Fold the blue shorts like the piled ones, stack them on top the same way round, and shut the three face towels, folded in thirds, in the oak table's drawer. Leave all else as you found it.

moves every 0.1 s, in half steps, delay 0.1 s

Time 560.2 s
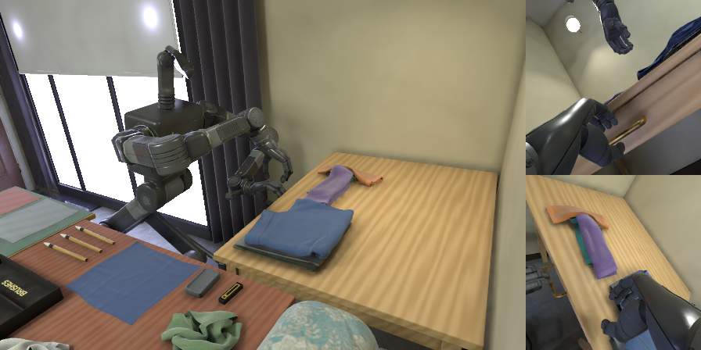C523 R501626537483598501598517495037t515521624i521573625m504572626r488573622l473576609e430580481 L503675579573554458453584528031t515475624i521430625m504428625r488428622l473426610e491634668

L521514481494500490500t500499500i500501500m500501500l500502500
L520514486t500494499i500504500m500502500r500501500e503506480
L515510488497500497500t500501500i500499500m500499500e504502483
Lt500495500i500503500m500502500
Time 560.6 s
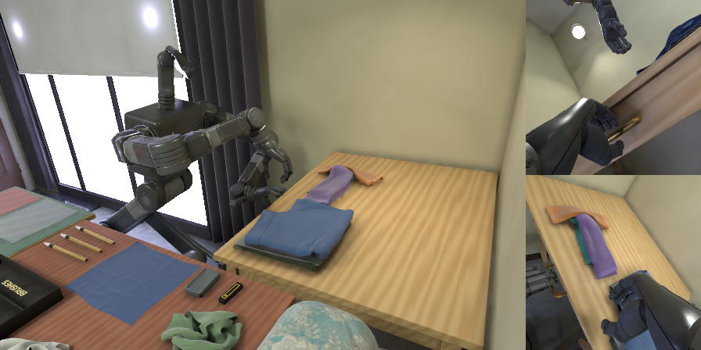C523 R501626537483598501598517495037t515521624i521573625m504572626r488573622l473576609e430580481 L507677576575549456457587525025t516471623i521433625m504430625r488429622l473428610e491636665

L501500497499500498500t499506501i500497500m500501500
hold
Lt500505501
hold
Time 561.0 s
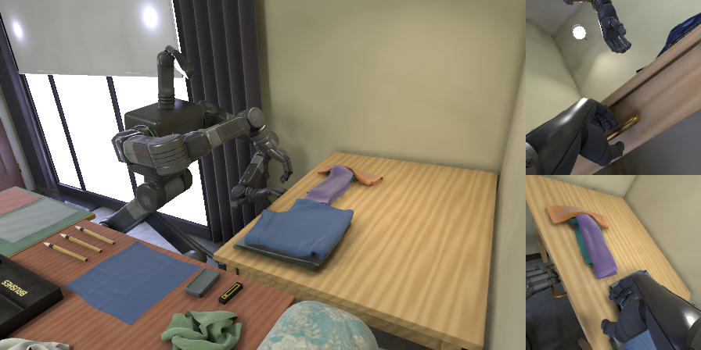C523 R501626537483598501598517495037t515521624i521573625m504572626r488573622l473576609e430580481 L507677576576548456458588524030t515475624i521430625m504430625r488430622l473428610e491636664

Lt500496500i500503500m500504500r500505500l500505500
Lt500495500
Lt500495500i500503500m500504500r500505500l500505500
Lt500496500i500503500m500504500r500505500l500506500
Lt500496500i500503500m500504500r500505500l500506500
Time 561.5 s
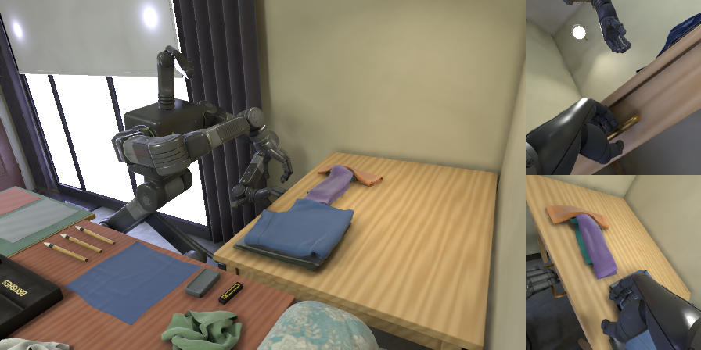C523 R501626537483598501598517495037t515521624i521573625m504572626r488573622l473576609e430580481 L507677576576548456458587525023t515472624i521433625m504434625r488435622l473433610e491636664

Lt500496500i500503500m500504500r500505500l500506500
Lt500496500i500503500m500504500r500505500l500506500
Lt500496500i500503500m500504500r500505500l500506500
Lt500496500i500503500m500504500r500505500l500506500
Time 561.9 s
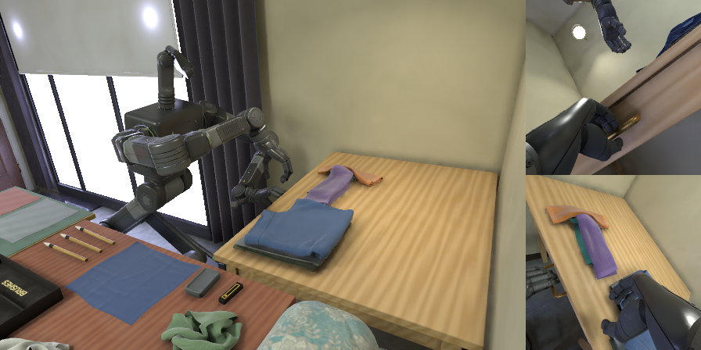C523 R501626537483598501598517495037t515521624i521573625m504572626r488573622l473576609e430580481 L507677576576548456458587525014t515467624i521437625m504439625r488441622l472440610e491636664

Lt500496500i500504500m500504500r500505500l500505500
Lt500499500m500504500r500505500
Lt500501499i500504500m500504500r500501500l500501499
Li500504500m500504500
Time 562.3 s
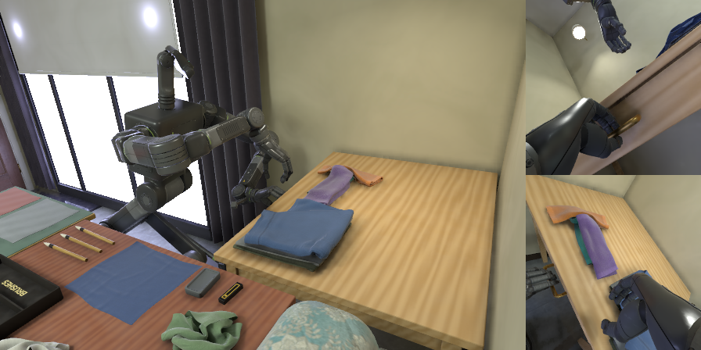C523 R501626537483598501598517495037t515521624i521573625m504572626r488573622l473576609e430580481 L507677575576548456458588525007t515465625i521441625m504444625r487446622l472446610e491636664

Li500504500m500504500
Li500504500
Lt500501500i500504500
Li500504500
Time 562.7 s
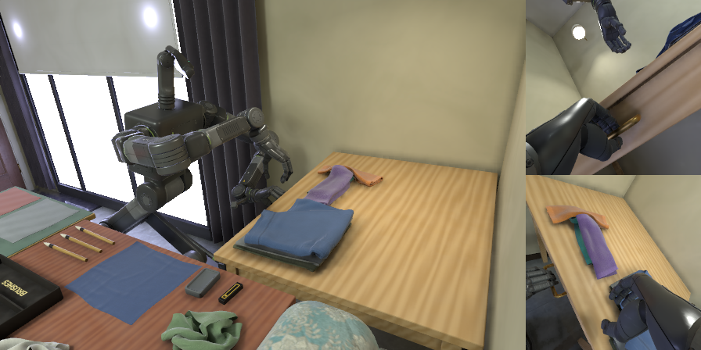C523 R501626537483598501598517495037t515521624i521573625m504572626r488573622l473576609e430580481 L507677575576548456458587525004t515466624i521446625m504449625r487446622l472445609e491636664

Lt501490497i499504498m500503498r500503499
Lt502478492i499509495m500506497r501504498
Lt503471488i499513493m501508496r501505498l501502500
Lt503474488r501505498
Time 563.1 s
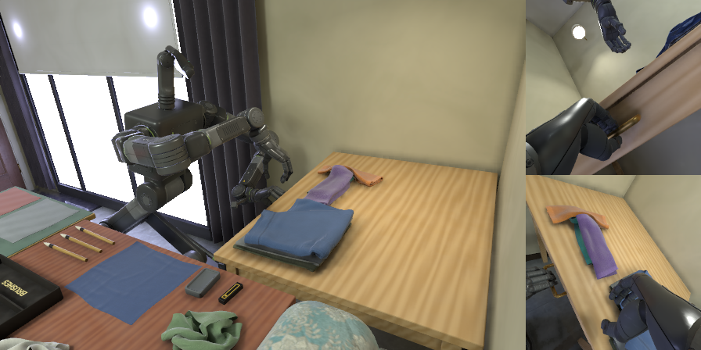C523 R501626537482598501598518495037t515521624i521573625m504572626r488573622l473576609e430580481 L508678575575549456458587525000t516462623i521449624m504450624r488447622l472445609e491636664

L496496501t503475489l501503499
Ll501504499
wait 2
L491496504
L486496508
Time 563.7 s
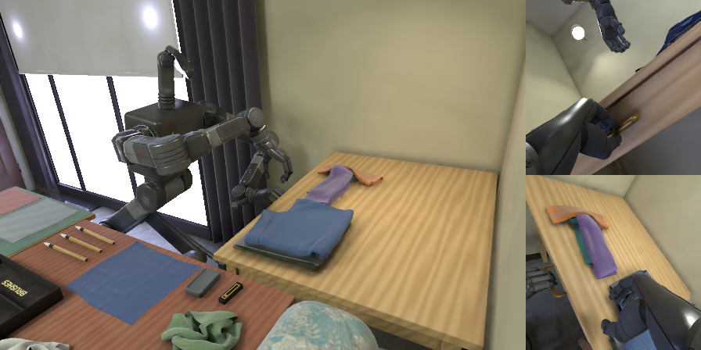C523 R501626537483598501598517495037t515521624i521573625m504572626r488573622l473576609e429580481 L508678576576549456459587525000t516461623i521449624m505451624r488447622l472445610e491636664

L478496511
L472496515
L468496517
L468496517
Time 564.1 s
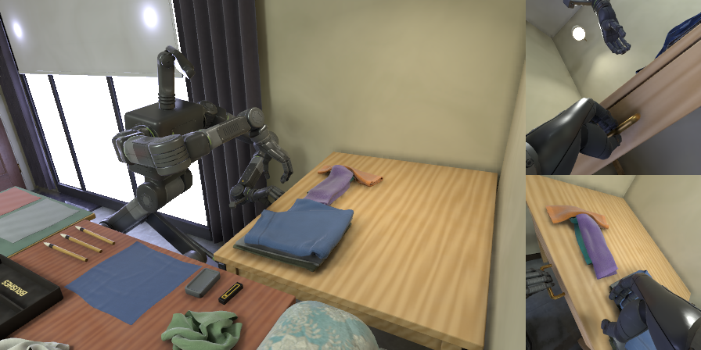C523 R501626537483598501598518495037t515521624i521573625m504572626r488573622l473576609e429580481 L504678577576549456459587525000t516461623i521449624m505451625r488447622l472445610e490637665

L472496515
L476496511
L484496508
Lr500505498l501505498
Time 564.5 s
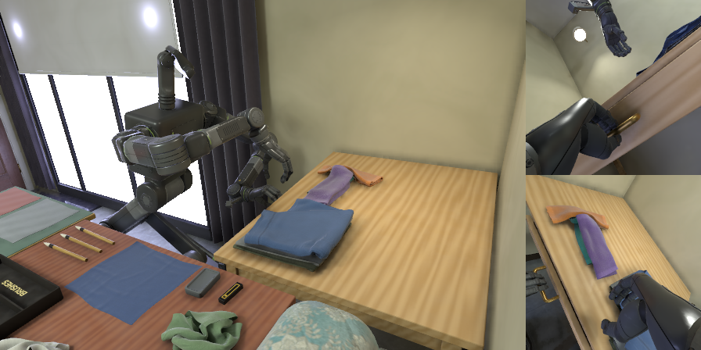C523 R501626537483598501598517495037t515521624i521573625m504572626r488573622l473576609e429580481 L501678579576549456459587525000t516461623i521449624m505451625r488447622l472445610e489638666

hold
hold
B497500500
B486501500
Lt502476489i498512495r501506497 B471503500
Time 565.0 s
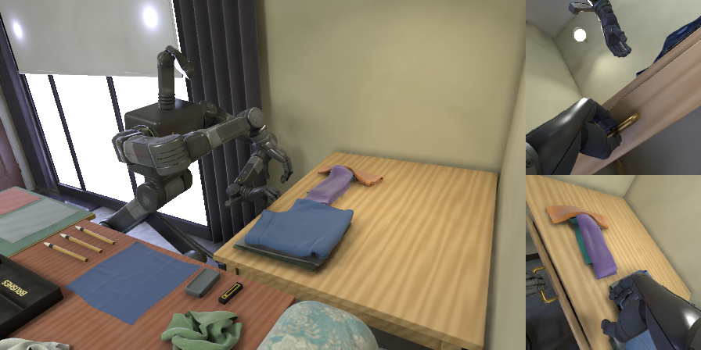C523 R501626537482598501598518495037t515521624i521573625m504572626r488573622l473576609e429580481 L501678579576549456459587526000t516461623i521449624m505451624r487447622l472445609e489638666

B457504500
B446504500
B440505500
B437505500
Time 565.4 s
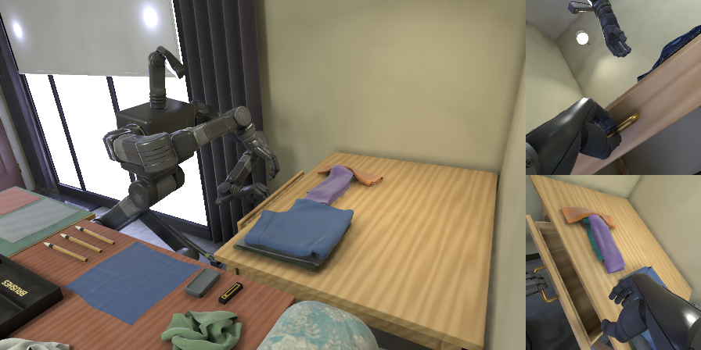C523 R487626545483598501598517495037t515521624i521573625m504572626r488573622l473576609e415580489 L487678588576549456459587526000t515461623i519448624m505451625r487447622l472445609e475638674

B441505500
B448504501
B459504500
B472503500
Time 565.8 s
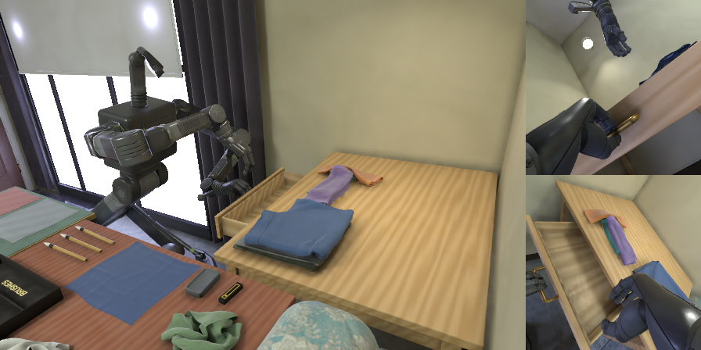C523 R463626559483599501598517495037t515521624i521573625m504572626r488573622l473576609e391580504 L464678602576548456459587526000t515461623i519448624m505451625r487447622l472445609e450638689

B487501500
hold
hold
hold
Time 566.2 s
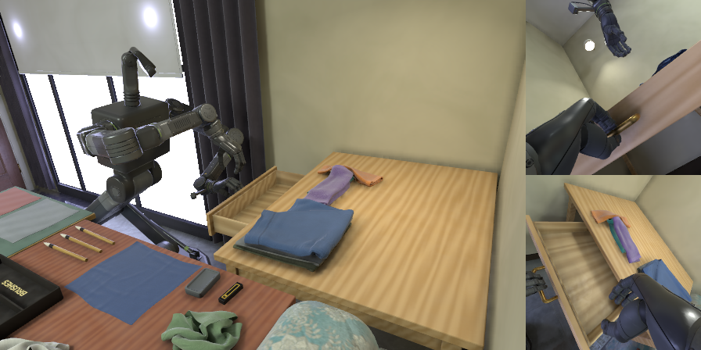C523 R459626562483598501598517495037t515521624i521573625m504572626r488573622l473576609e388580506 L459678604576549456459587526000t515461623i519449624m505452624r487448622l472445609e447638691

Lt503475489m500505498
Lm500506498r501503499
Lm500506497l502505498
hold
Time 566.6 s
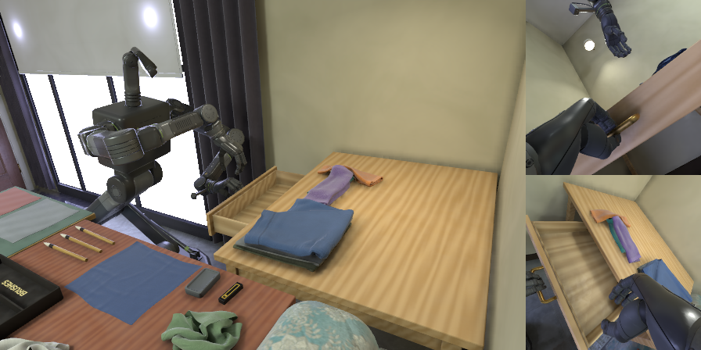C523 R460626562483598501598517495037t515521624i521573625m504572626r488573622l473576609e388580505 L459678604576549456459587525000t515461623i519450624m505454624r488450621l472446609e447638691

Lt503474488
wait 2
L498498501500500500500 B496500500
B486501500
B473503500
L487496505t502475489m500507496 B467503500
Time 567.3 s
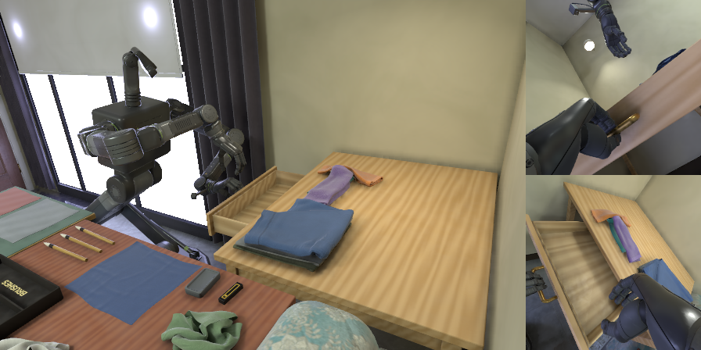C523 R459627562482598501598518495037t515521624i521573625m504572626r488573622l473576609e386580506 L459678604576548456459587526000t515460623i519450624m505454624r488449621l472445609e446638692

B474502501
hold
hold
hold
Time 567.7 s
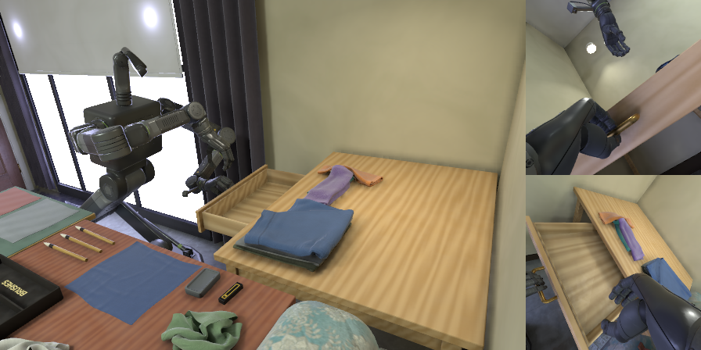C523 R447625569483599500599517495037t515521624i521573625m504572626r488573622l473576609e378580512 L448678611576548456459588526000t515461623i519450624m503454624r488450621l472446609e437638697

Lt503473488i500513495m502504498r500501500
Lt504473487l501501500
Lm501504498r500501500
Lm500505497
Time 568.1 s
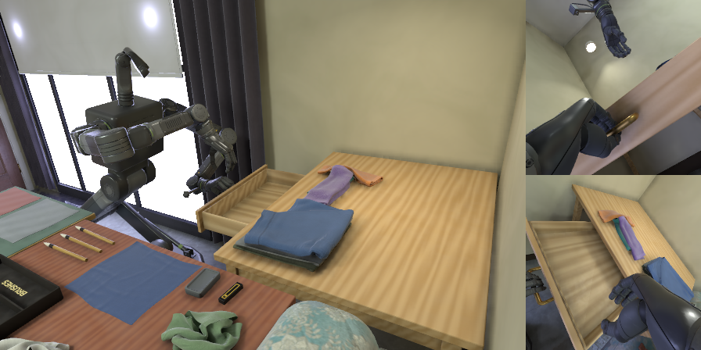C523 R450626567482598501598518495037t515521624i521573625m504572626r488573622l473576609e378580511 L449678610576549456459587526000t515460623i522452624m505455623r488452620l473447609e437638697

hold
Lr500501500
hold
hold
L498498501500500500500r500501500
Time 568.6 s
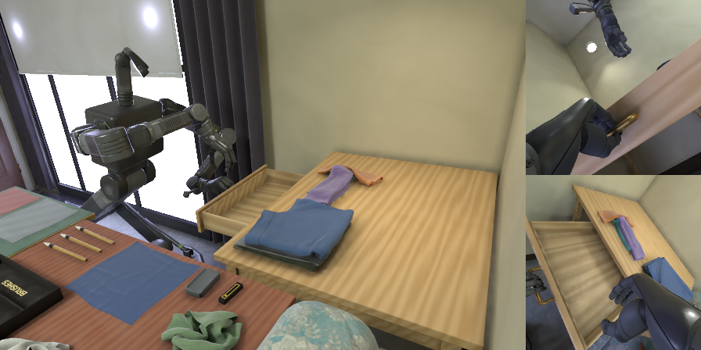C523 R450626568483598501598518495037t515521624i521573625m504572626r488573622l473576609e378580511 L449678610576548456459588525000t515460623i522452624m505456623r488454620l473447609e437638697

B499500500
Lt504473487 B497500500
Lr500501500 B495501500
Li497513493 B493501500
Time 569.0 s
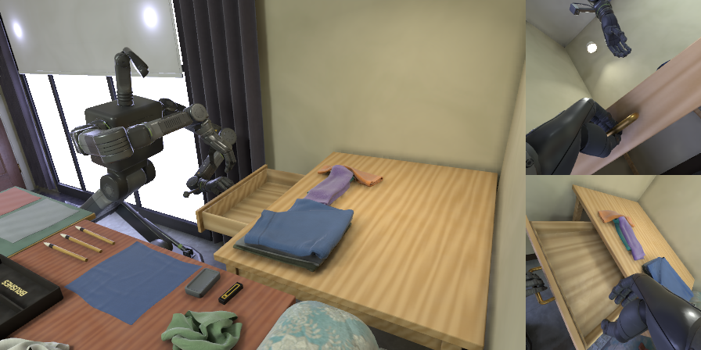C523 R449626568482598501598518495037t515521624i521573625m504572626r488573622l473576609e378580512 L449679610576548456459588525000t515459623i522452624m505456623r488454620l473446609e436638697

B491501500
Li497514493r500501499 B490501500
B490501499
B490501499
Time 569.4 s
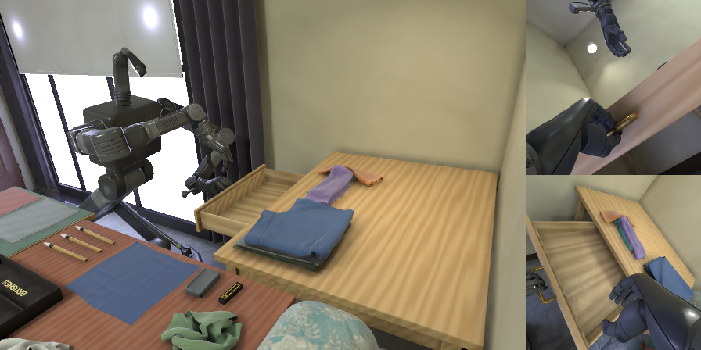C523 R445626570483598501598517495037t515521624i521573625m504572626r488573622l473576609e374580514 L446679612576548456459588525000t515459623i520451625m505456623r488455620l473445609e433638699

B489501500
B490501500
Lr501500500 B491501500
B492501499
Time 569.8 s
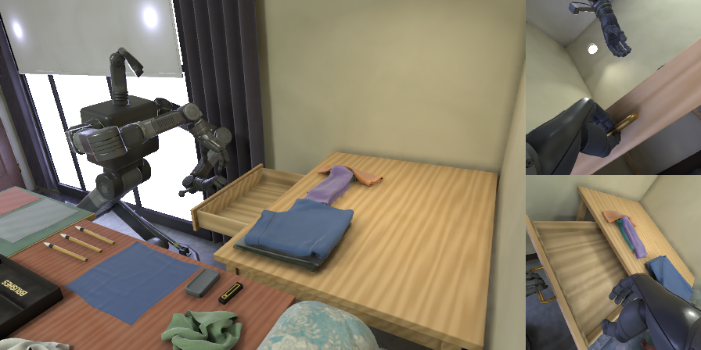C523 R442626572483598501598517495037t515521624i521573625m504572626r488573622l473576609e370580516 L442679614576548456459588525000t515459623i519450625m505456623r488454620l472445609e430638701

B493501500
Ll500503499 B495500500
B496500500
Lr499500500
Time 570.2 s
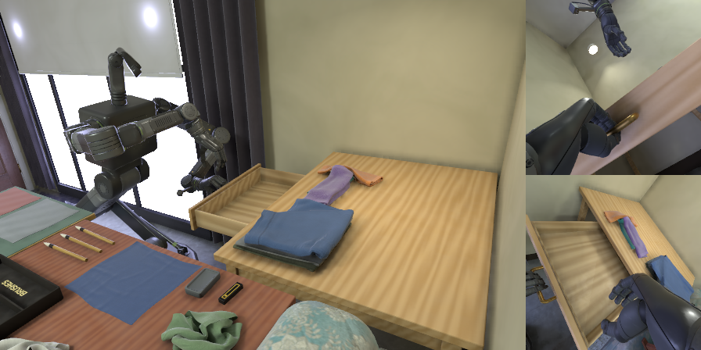C523 R440626573483598501598518495037t515521624i521573625m504572626r488573622l473576609e368580517 L440679615576548456459588525000t515459623i519450625m505456623r488454620l472445609e428638702

hold
hold
hold
L498498501500500500500t502486495i500508497m500503499l500501500
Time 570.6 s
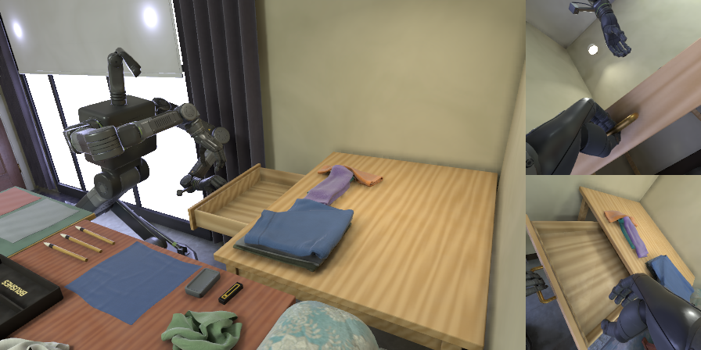C523 R440626573482598501598518495037t515521624i521573625m504572626r488573622l473576609e368580517 L440679615576548456459588526000t515459623i519450625m505456623r487454620l472445609e427638702

Lt501500500i500501500m500501500l500499500
Lt500501500i500499500m500499500r500499500
Lt500501500i500498500m500498500r500498500l500498500
Lt500501499i500498499m500497499r500497500l500497500
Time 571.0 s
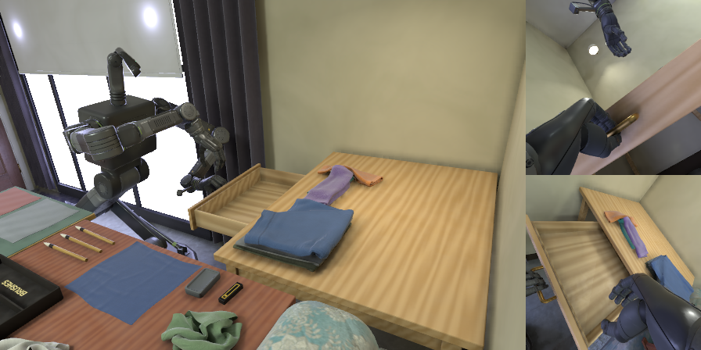C523 R439626573483598501598517495037t515521624i521573625m504572626r488573622l473576609e368580517 L440678616576548455459588525000t515461624i519449625m504455624r487453620l472444609e427638702

Lt500502500i500497500m500496500r500496500l500496500
Lt499509500i500491500m500489501r500489500l500491500
Lt499507501i501491501m500486502l500493500
Lt500504501r500489501
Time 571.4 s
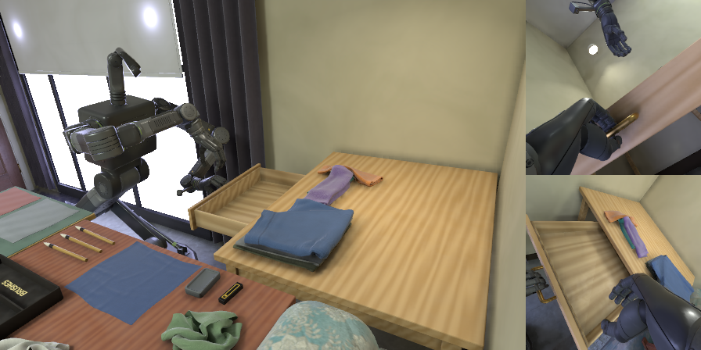C523 R439626573483598501598518495037t515521624i521573625m504572626r488573622l473576609e368580517 L440679616576548456459588525010t515468624i519441625m504444624r487443620l472436610e427638702

Li501497500m500494501
Lt500504500i501495500m500493500r500492501l500496500
Lt500510500i501490500m500489500r500489501l500491500
Li501490500l500491500
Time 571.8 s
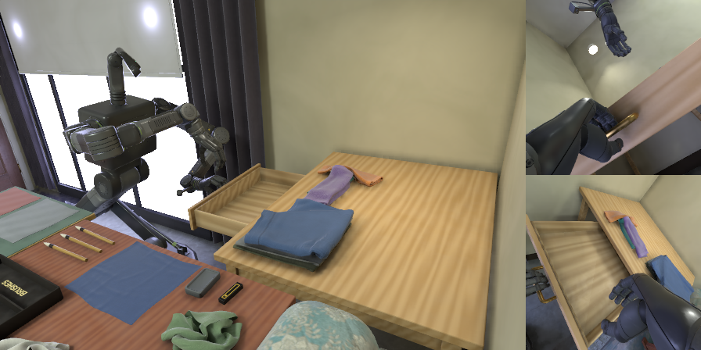C523 R439626573483598501598518495037t515521624i521573625m504572626r488573622l473576609e368580517 L440679616576548456459588526024t515472624i521434625m504433625r487433622l472431610e427638702

hold
Lm500497500
Li500496501m499498501
Li500496501m499498501
Li500495501m499498501
Lm500497501
Li500495501
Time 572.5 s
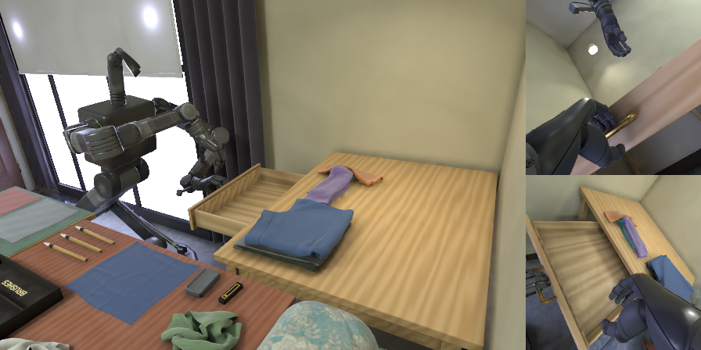C523 R439626573483598501598517495037t515521624i521573625m504572626r488573622l473576609e368580517 L440679616575548455459588526035t515478624i521429625m504428625r487427622l472425610e427638702

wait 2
L484490508t500501500i500494500m500497500r500499500e491506514
L466480518t500502500i500492500m500495500r500498500l500498500e481510529
L456466524500498500500i500495500m500498500e481508533
L461450522500496500500t500504500i500499500m500498500r500497500l500497500
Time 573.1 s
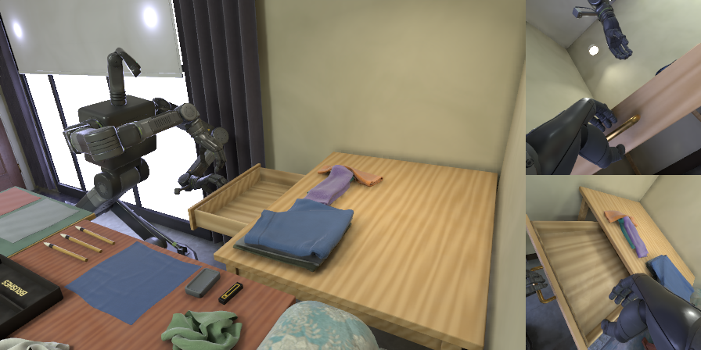C523 R440626573482598501598518495037t515521624i521573625m504572626r488573622l473576609e368580517 L436677618575548456459588526041t515479624i521423625m504424625r487426622l472424610e426639705

L474430510498494501500r500496500l500497500e490500523
L485416499498492501500t500504500m500498500l500496500e492498518
L492410495498490501500t500504500i500498500m500497500r500496500l500496500e500498504
L496408491500490500500r500498500e500500496
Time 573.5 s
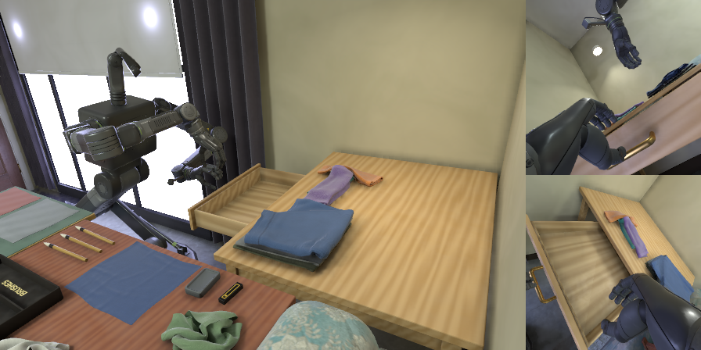C523 R439626573483598501598518495037t515521624i521573625m504572626r488573622l473576609e368580517 L432663620577548459457587523046t514483624i521422625m504423626r487422622l472420610e423639710

L507414484501488502500t501504500i500496500m500496500r500496500l500496500e496510491
L518420476501488504500t501502500i500498500m500498500r500498500l500498500e502512482
L524434473501490504500t500504500i500497500m500497500r500496500l500497500
L525450475501494502500
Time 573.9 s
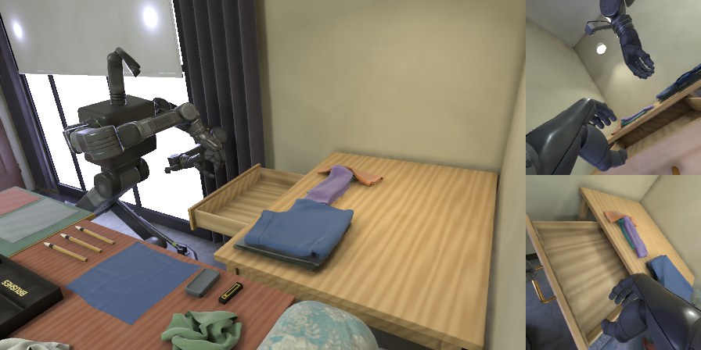C523 R439626573482598501598518495037t515521624i521573625m504572626r488573622l473576609e368580517 L434646616579551466453586520054t515488624i521419625m504419626r487418622l472415610e424640706

L516470485t500502500i500498500m500498500
L507486495500498500500
hold
hold
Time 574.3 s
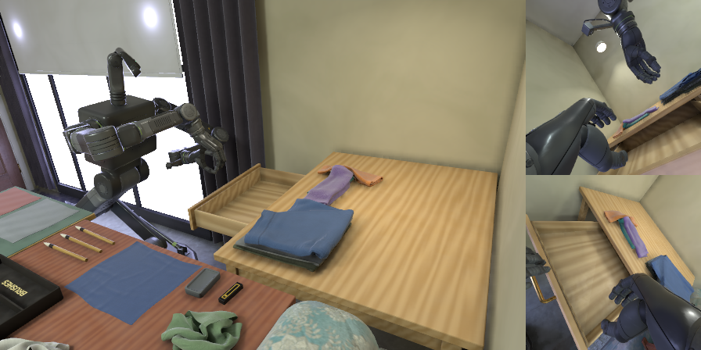C523 R439626573483598501598518495037t515521624i521573625m504572626r488573622l473576609e368580517 L437643614579552467452586520058t515490624i521417625m504417625r487416622l472414610e426640704

hold
hold
hold
L496500500
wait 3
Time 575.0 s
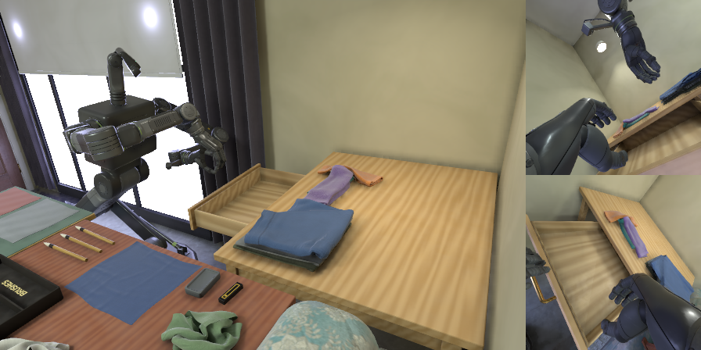C523 R439626573483598501598517495037t515521624i521573625m504572626r488573622l473576609e368580517 L437643614579551467452586520058t515490624i521417625m504417625r487416622l472414610e425640704

L500498500
L503500501
L513502501505498502500
L527508502512494504500
L544512502519488505500e503496501
L559518507524486508500e500498504
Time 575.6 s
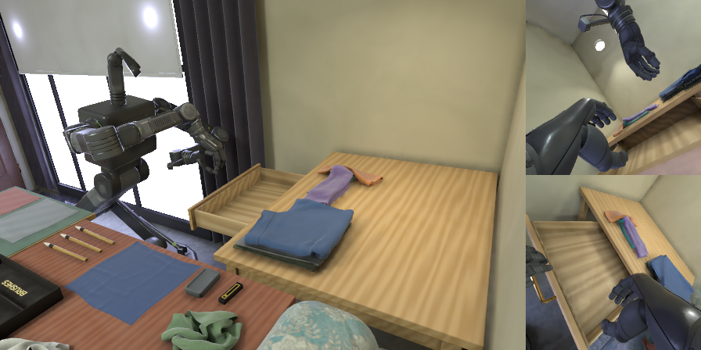C523 R439626573483598501598517495037t515521624i521573625m504572626r488573622l473576609e368580517 L439644614579554470451584522058t515490624i521417625m504417625r487416622l472414610e426639704

L572520513530484512500e500496506
L583522519533482517500e502492510
L591518525534482521500e503490507
L595516534532482526500e502490510
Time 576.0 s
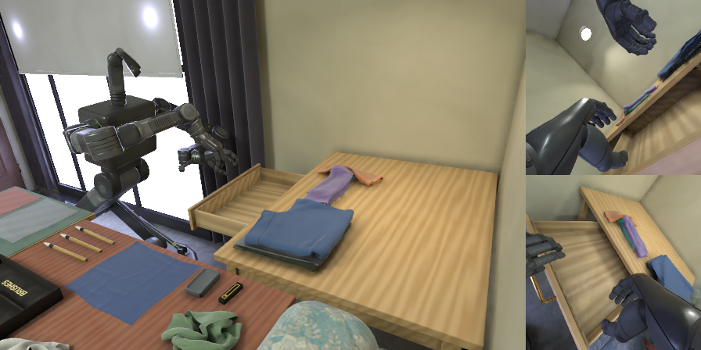C523 R439626573483598501598518495037t515521624i521573625m504572626r488573622l473576609e368580517 L453649617577563490442575531058t515490624i521417625m504417625r487416622l472414610e426638705

L595514540531484531500e502490512
L594508547527486537500e502488512
L588502549520490540500e503486514
L579492549512494541500e501486514
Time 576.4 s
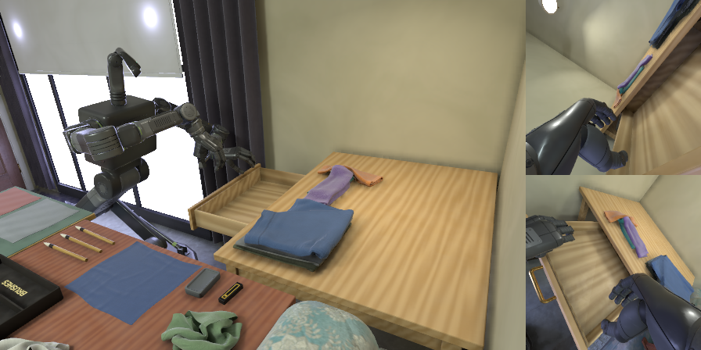C523 R439626573483598501598517495037t515521624i521573625m504572626r488573622l473576609e368580517 L471653625562577512425554538058t515490624i521417625m504417625r487416622l472414610e427636708

L570484548505498541500e501486514
L560476543498504539500e501486514
L549468539490508536500e501488514
L541460533484510532500e499488515
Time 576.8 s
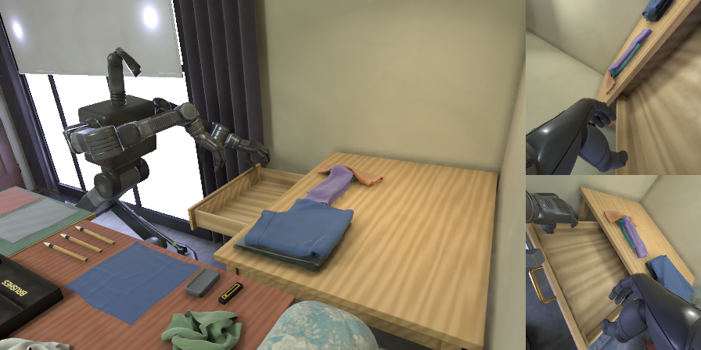C523 R439626573483598501598517495037t515521624i521573625m504572626r488573622l473576609e368580517 L484651634539590518413530539058t515490624i521417625m504417625r487416622l472414610e427633711

L533454530480512527500e499490513
L527452526480512521500e500490511
L521452520480512514500e499494509
L515456516481512512500e500494506
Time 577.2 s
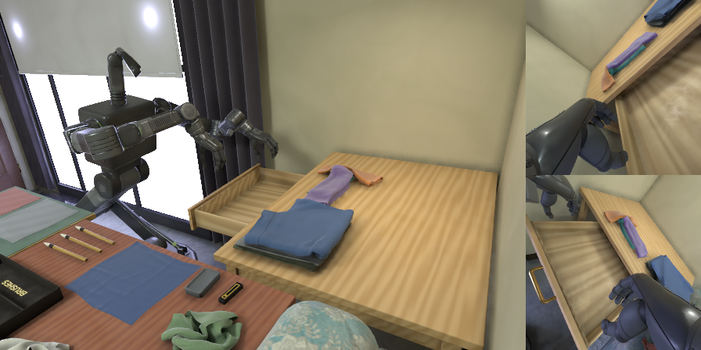C523 R439626573483598501598517495037t515521624i521573625m504572626r488573622l473576609e368580517 L491644640521598505411517543058t515490624i521417625m504417625r487416622l472414610e427631714

L509464512484510508500e500496506
L505472509489506504500e500496504
L501482504
hold
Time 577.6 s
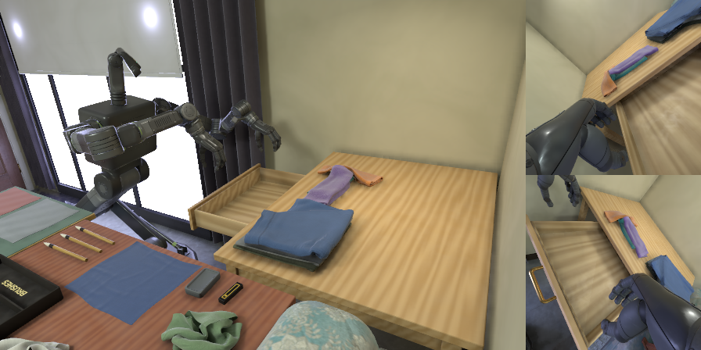C523 R440626573483598501598518495037t515521624i521573625m504572626r488573622l473576609e368580517 L494636642515599492413517547058t515490624i521417625m504417625r487416622l472414610e427630715

L497498499500500500500
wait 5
L497496499
hold
hold
hold
L497496499 B501500500
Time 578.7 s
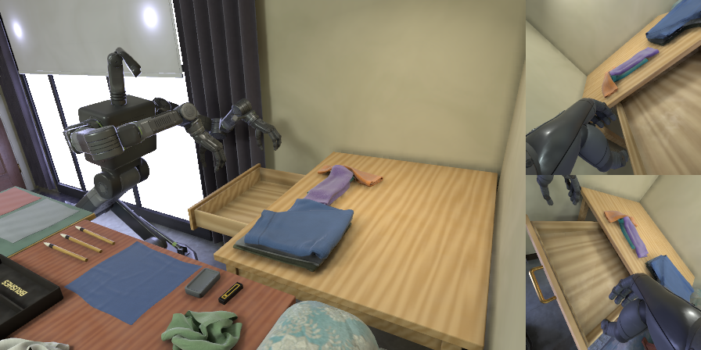C523 R440626573483598501598517495037t515521624i521573625m504572626r488573622l473576609e368580517 L494636642515599492413517547058t515490624i521417625m504417625r487416622l472414610e427630715

B508499500
B518498500
B530497500
B540496500
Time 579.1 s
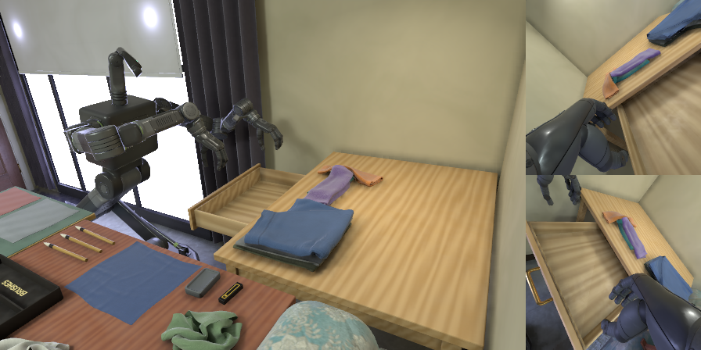C523 R444626570483599501598517495037t515521624i521573625m504572626r488573622l473576609e374580514 L499635639515598492413517547058t515490624i521417625m504417625r487416622l472414610e432630711

B548494500
B554493500
B558493500
B560494500
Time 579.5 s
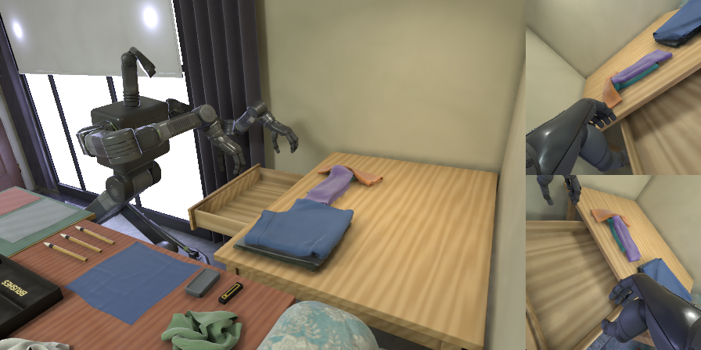C523 R463626558483598501598517495037t515521624i521573625m504572626r488573622l473576609e392580502 L518636627515599492413517547058t515490624i521417625m504417625r487416622l472414610e451630700

B560494500
B558493501
B554494501
B547495500
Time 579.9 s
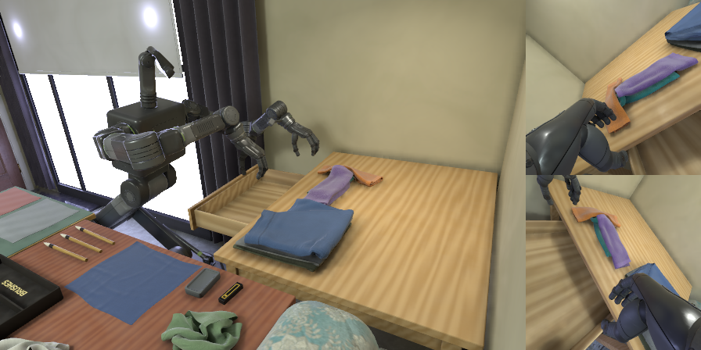C523 R484626546482598501598518495037t515521624i521573625m504572626r488573622l473576609e413580490 L539636615515599492413517547058t515490624i521417625m504417625r487416622l472414610e471630687

B540496499
B530496500
B519497500
hold
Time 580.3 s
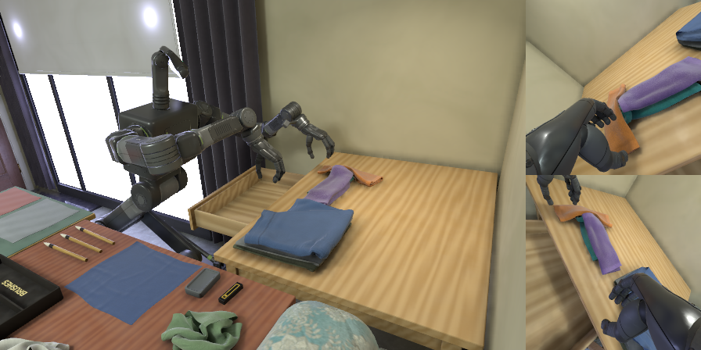C523 R495626539482598501598518495037t515521624i521573625m504572626r488573622l473576609e422580483 L550636608515599492413517547058t515490624i521417625m504417625r487416622l472414610e481630681

hold
hold
hold
hold
